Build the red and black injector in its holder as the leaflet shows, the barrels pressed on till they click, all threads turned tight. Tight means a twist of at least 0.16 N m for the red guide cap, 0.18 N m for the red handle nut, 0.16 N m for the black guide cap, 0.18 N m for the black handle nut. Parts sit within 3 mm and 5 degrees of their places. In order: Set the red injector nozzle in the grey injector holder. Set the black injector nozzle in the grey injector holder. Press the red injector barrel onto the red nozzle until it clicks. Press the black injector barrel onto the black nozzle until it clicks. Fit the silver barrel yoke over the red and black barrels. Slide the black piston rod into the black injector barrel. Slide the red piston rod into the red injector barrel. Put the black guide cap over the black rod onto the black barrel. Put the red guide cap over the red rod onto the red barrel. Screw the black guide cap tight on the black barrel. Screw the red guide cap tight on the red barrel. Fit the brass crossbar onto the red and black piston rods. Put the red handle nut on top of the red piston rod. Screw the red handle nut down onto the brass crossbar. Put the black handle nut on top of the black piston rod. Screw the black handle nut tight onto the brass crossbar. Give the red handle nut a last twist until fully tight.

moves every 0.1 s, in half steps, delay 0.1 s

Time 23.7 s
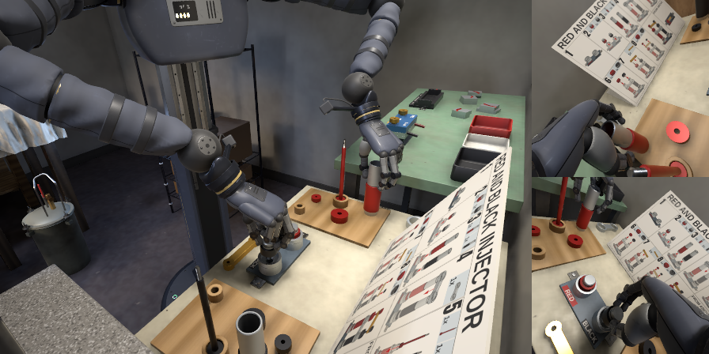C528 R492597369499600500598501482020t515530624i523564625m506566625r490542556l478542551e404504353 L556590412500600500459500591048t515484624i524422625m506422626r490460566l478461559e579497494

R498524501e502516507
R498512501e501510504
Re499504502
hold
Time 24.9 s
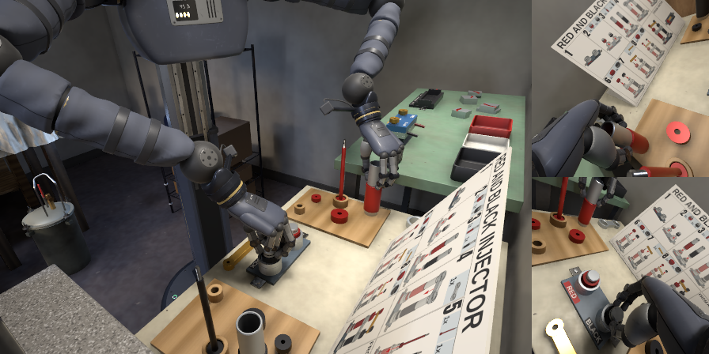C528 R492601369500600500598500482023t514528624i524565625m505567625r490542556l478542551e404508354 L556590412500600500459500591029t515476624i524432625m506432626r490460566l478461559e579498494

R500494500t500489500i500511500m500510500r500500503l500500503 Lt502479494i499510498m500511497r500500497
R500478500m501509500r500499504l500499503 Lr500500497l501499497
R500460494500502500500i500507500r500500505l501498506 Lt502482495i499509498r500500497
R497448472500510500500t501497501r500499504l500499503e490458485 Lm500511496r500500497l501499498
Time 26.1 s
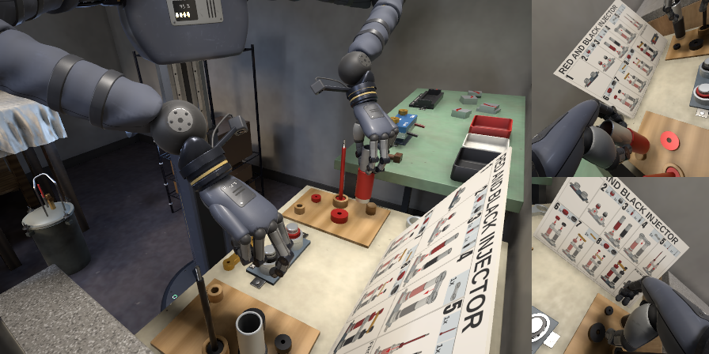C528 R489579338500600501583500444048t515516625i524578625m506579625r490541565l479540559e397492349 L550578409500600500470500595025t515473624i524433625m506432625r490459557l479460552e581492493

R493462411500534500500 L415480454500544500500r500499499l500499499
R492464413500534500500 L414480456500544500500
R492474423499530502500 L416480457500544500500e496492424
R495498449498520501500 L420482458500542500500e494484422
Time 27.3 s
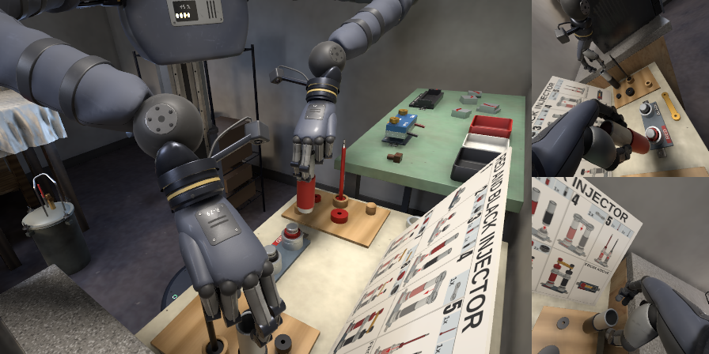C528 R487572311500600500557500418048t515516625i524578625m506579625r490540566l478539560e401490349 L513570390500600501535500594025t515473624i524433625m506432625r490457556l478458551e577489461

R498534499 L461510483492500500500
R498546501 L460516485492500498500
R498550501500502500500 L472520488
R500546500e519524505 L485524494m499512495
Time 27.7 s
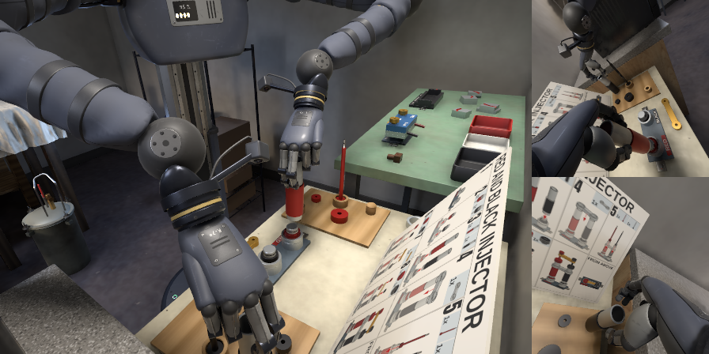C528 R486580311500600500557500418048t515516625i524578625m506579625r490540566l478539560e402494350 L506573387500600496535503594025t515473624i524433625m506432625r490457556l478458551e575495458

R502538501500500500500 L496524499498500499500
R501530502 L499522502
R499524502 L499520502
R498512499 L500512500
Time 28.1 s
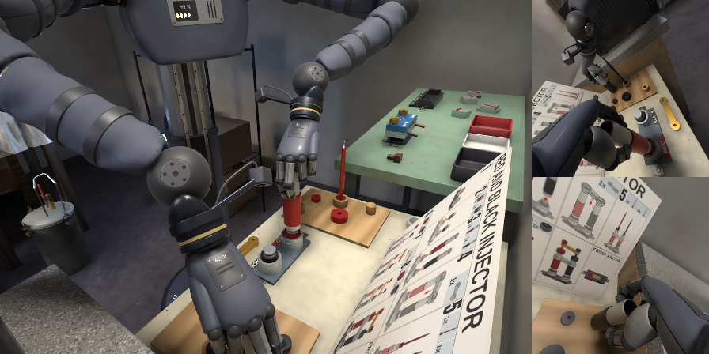C528 R487588311500600500557500418048t515516625i524578625m506579625r490540566l478539560e406498351 L505578386501600495535504594025t515473624i524433625m506432625r490457556l478458551e573500456

hold
hold
R502500501
L501506502t502479494i499510498m500513495
L501514502t502476492i499511497m500515494
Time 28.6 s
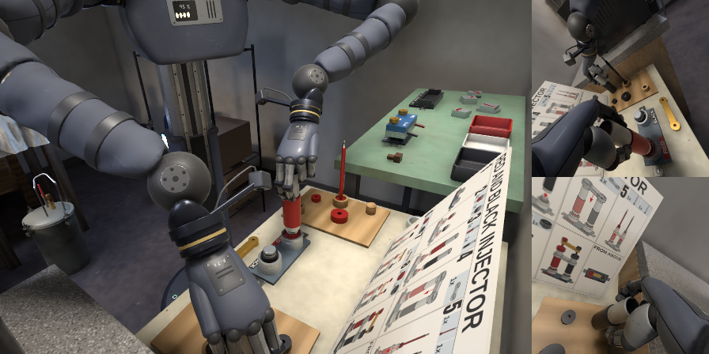C528 R486589311500600500557500418048t515516625i524578625m506579625r490540566l478539560e406500351 L505578386501600495535505594025t515473624i524433625m506432625r490457556l478458551e573501456

L501524502t502475492i498512497m500516494
L501528502e495510497
L503534503t503475492
L504536501t504474491i498512496m499515495
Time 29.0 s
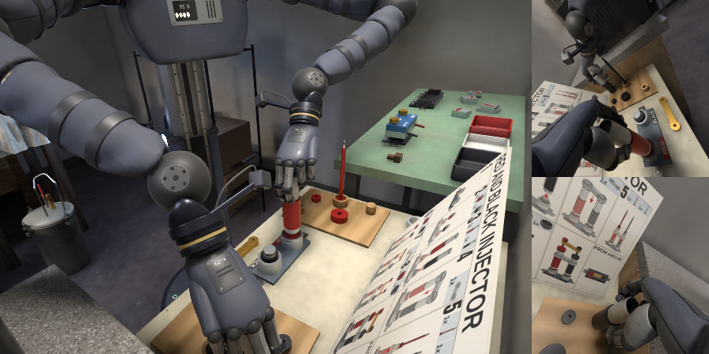C528 R486589311500600500557500418048t515516625i524578625m506579625r490540566l478539560e406500351 L504580386501600494535505593025t514472624i524434625m506432625r490457556l478458551e572502456

L503542503
L503542503
hold
L506542502
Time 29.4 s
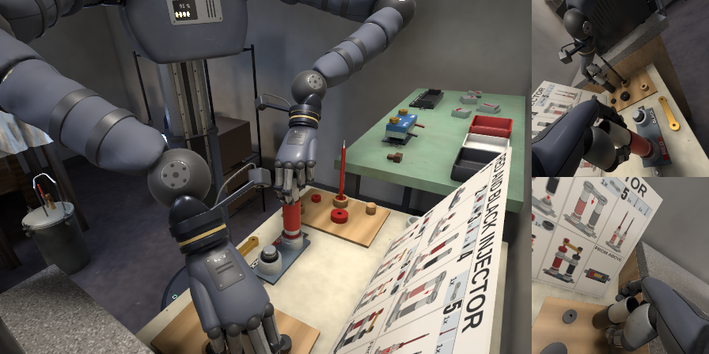C528 R486589312500600500557499418048t515516625i524578625m506579625r490540566l478539560e406500351 L504581386501600493535506593024t513473623i523434624m506432625r490457556l478458551e572503456

hold
R502504494 Lt504477494i499509498m500512496
Lt504479494i499508498m500511496l500500501e492542521
Lt504481495i500507498m500510497r500500501e488564538
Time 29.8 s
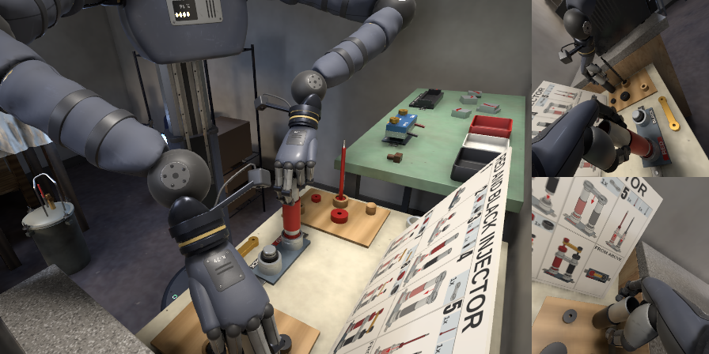C528 R486589312500600500557499418048t515516625i524578625m506579625r490540566l478539560e406500351 L504581386501600493535506593025t513473623i523435624m506433625r490457556l478458551e572503456

Lt503486497i500504499m500507498r500500502e484570545
Lt503492499i500501500m500504499r500501502l501501502e480570544
R503504495 Lt503494500i500500501m500503500r500501503l501501503e476570543
Le472568544
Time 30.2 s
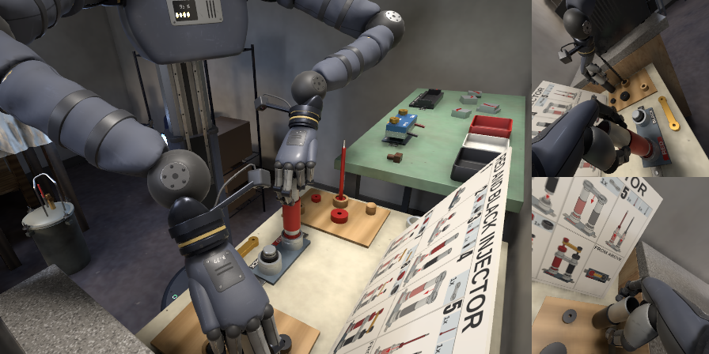C528 R486589312500600500557500418048t515516625i524578625m506579625r490540566l478539560e406500351 L504581386501600494535506593026t513474623i524434624m506433624r490458558l478459553e570513463

Lr500501503l501501502e468566543
Le464564542
Le459564543
Le454562541
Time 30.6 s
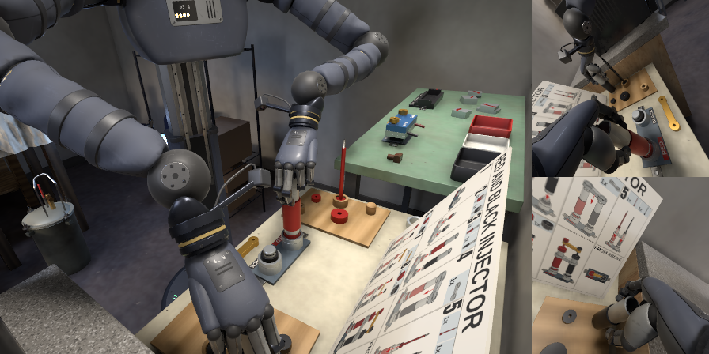C528 R486589312500600500557500418048t515516625i524578625m506579625r490540566l478539560e406500351 L504581386501600494535506593026t513475623i524434625m506433624r490459561l479460555e565525471

Le450562540
Le444560539
Le438558537
Le435554534
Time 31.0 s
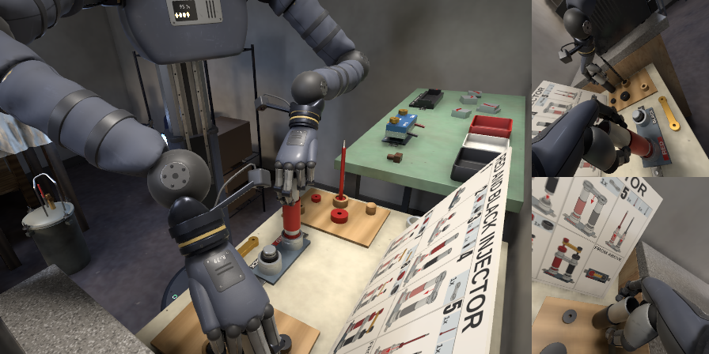C528 R486589312500600500557500418048t515516625i524578625m506579625r490540566l478539560e406500351 L504581386500600494535506593026t513475623i524434625m506433625r490459561l479460555e556537479

Le451540526
hold
hold
hold
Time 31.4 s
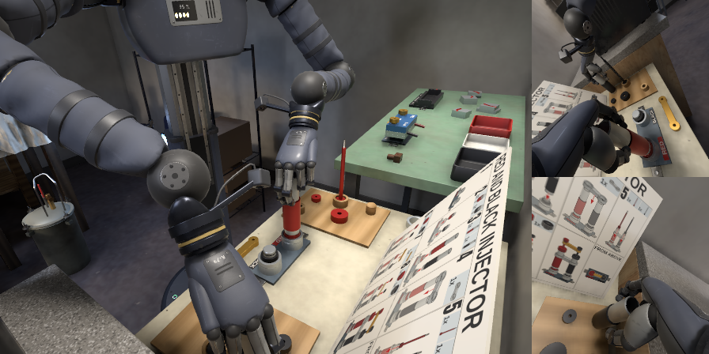C528 R486589312500600500557500418048t515516625i524578625m506579625r490540566l478539560e406500351 L504581386501600493535506593026t513475623i524434625m506433625r490459561l479460555e547544482

R505508491t500509500i500492500m500492500 L505530503t501496500m500502500l500500501
R505510489t500513500i500488500m500488500 L505520503t499500500i500501500m500501500l500500499
Ri500489500m500488500 L504510501t500502500i500499500m500499500l500500499
R501504496t500505498i500498499m500497499 L503502503t500503500i500497500m500497500l501500500
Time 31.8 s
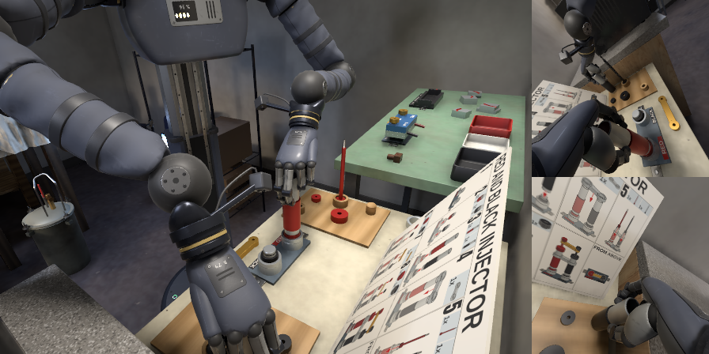C528 R487590311500600500557500418030t515525625i524569625m506569625r490540566l478539560e407500351 L504581386501600494535505593027t513475623i524434625m506432625r490459561l479460555e547544482

Rt501511497i499497499m500498498r500500498l501501498 L503500503t500504500i500495500m500496500
Rt502519494i499493498m500495497r500500497 L502498501t501508501i500490500m500491500r500500501l500500501
Rt502519494i499491498m500493497r500500497l501500497 L502482501i500489500m500492500r500500502l500500502
Rt502519494i499489497m499491497r500500497l500500497 L500460500t502504501i500493500l500501502
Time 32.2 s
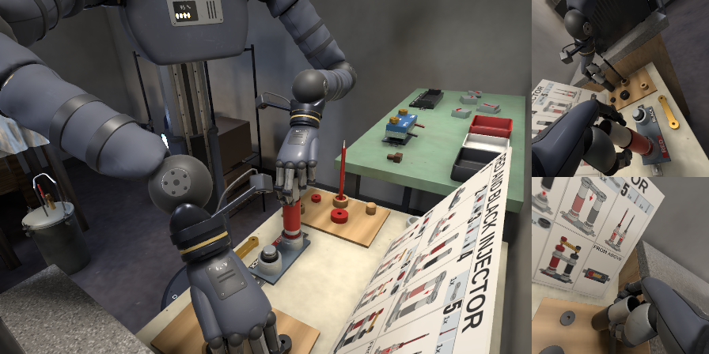C528 R487590310500600500557500418026t515527624i524569625m506568625r490540564l479540558e407500351 L505580386501600495535504594041t513481623i524425625m506425625r490459562l479460556e548544482

Rt501512497i499492498m499493498r500500497 L500448500i500498500r500500502l501501502
R500498500r500500497l500500498 L504446501t501501500r500500502l500500502
R500482500m500494498r500500497l501501498 L520450501501502498500r500500502l500500502
R501462502500498500500l501501498 L543460503501504496500t500501500r500500502
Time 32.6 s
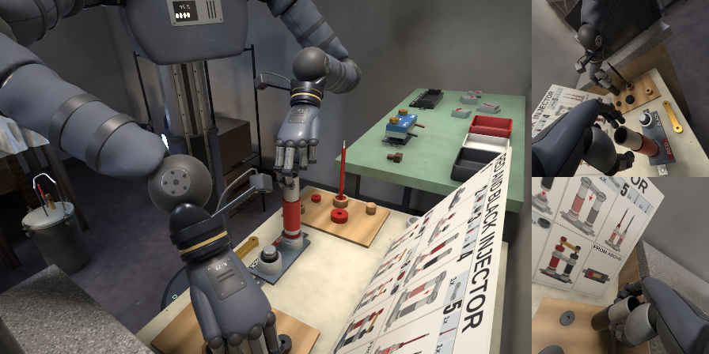C528 R487590310500600500557500418026t515527624i524568625m506568625r490540560l479540555e407500351 L506569387501600495535504593048t515484624i524421625m506421625r490459565l479461558e550542480

R501448521500492500500t501515496i499492498m500493498r500501497l500501498 L569492504500506494500
R497444543502482501500t501516496i499491498l500500498e470460490 L589524507498506491500
R498456570500470500500t502518495i499490498m500491497l500501498e465464493 L597538508499508489500
R496472590500462500500t502519494i498489497r499501499l500501499e462472496 L597540508499508489500
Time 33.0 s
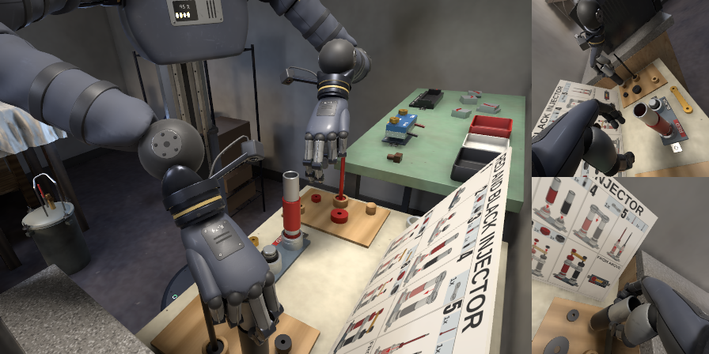C528 R487578316500600500565500424026t515528624i524568625m506568625r490541557l479541552e401493350 L522569387506600495539503592048t515485624i524421625m506421625r490459566l478461559e558535484

R494482600502458501500e468478497 L598538506499508489500
R494484600502456501500r500502499 L597538508499508489500
R496482600500456500500 L597538508497508489500
R496482600500458500500 L597540508497508489500
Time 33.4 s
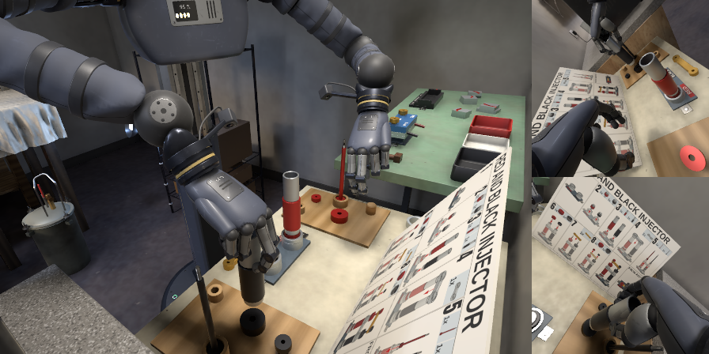C528 R485574338500600500585500448025t515528624i523568625m506568625r490543556l478542551e394488349 L544578389514599493545500589048t515485624i524421625m506421625r490459566l478461559e564529490

R495482596502460501500e494480498 L597540508499508489500
R495484588502462501500e499476498 L597540508499508489500
R496488567502470501500e507480498 L597538508497508489500
R498494545500480500500 L597538508497508489500
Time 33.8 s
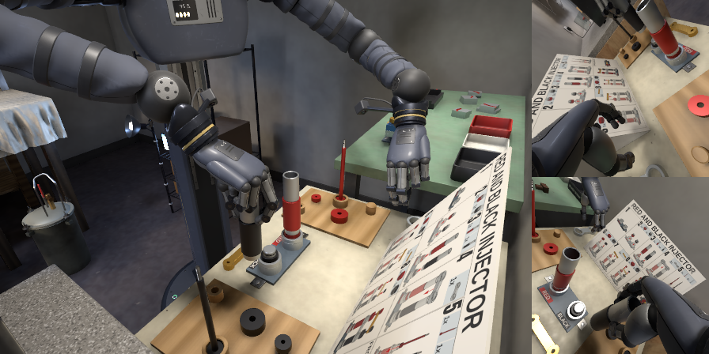C528 R485571358500600500597500475025t515528624i523568625m506568625r490543556l478542551e392485349 L566586390521597490551498586048t515485624i524421625m506421625r490459566l478461559e566525492

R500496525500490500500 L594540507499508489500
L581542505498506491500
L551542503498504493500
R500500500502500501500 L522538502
